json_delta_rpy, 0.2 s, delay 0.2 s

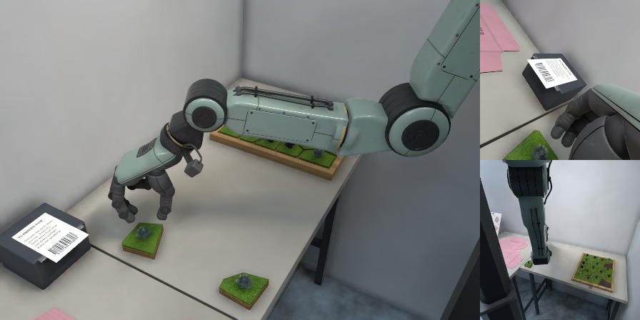R 311 525 78, 1 -1 -100, 44 90 -1, 40, tips 20 27 149, 30 86 150, 9 86 150, -14 49 80. Base. Camera -337 622 671, 73 -33 -59, -40 -92 2

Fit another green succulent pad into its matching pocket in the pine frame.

{"arm": {"position": {"x": -0.3, "y": 0.6, "z": 0.0}}}
